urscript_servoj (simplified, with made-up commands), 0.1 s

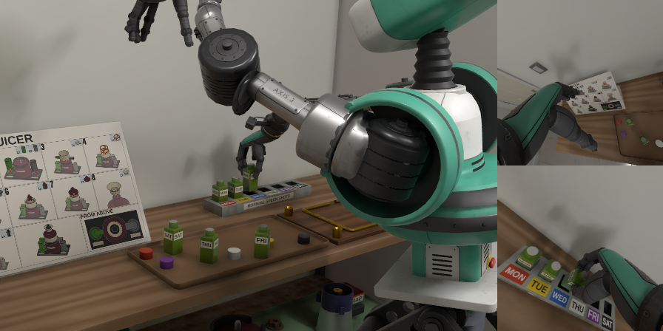R joints 85 60 -90 63 69 -45 33, 641 -494 88, 0 -1 -100, 94 -34 1, 26, tips 16 28 124, 24 69 125, 6 69 125, -10 43 56, -22 42 51. L joints 113 -1 -52 52 50 -104 41, 597 -13 493, 0 0 -100, -100 0 0, 96, tips 15 12 123, 21 -106 124, 4 -106 125, -13 -107 122, -28 -104 102. Torso joints 246. Base. Camera -231 1146 637, 46 -85 -27, -87 -48 4
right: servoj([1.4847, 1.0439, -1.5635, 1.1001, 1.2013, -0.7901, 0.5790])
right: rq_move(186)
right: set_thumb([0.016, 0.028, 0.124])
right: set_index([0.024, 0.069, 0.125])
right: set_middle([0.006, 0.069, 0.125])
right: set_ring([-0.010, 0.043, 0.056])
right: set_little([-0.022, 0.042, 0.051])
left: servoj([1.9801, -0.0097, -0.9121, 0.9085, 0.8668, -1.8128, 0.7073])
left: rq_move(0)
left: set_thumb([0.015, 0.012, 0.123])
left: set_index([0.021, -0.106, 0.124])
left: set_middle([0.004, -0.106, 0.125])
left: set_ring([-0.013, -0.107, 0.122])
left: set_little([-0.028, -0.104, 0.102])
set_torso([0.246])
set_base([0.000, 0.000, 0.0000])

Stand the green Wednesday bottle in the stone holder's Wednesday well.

right: servoj([1.4638, 1.0379, -1.5634, 1.0923, 1.2041, -0.7663, 0.5699])
right: rq_move(225)
right: set_thumb([0.017, 0.048, 0.118])
right: set_index([0.023, 0.059, 0.122])
right: set_middle([0.006, 0.059, 0.122])
right: set_little([-0.021, 0.041, 0.052])
set_base([0.000, 0.000, 0.0001])
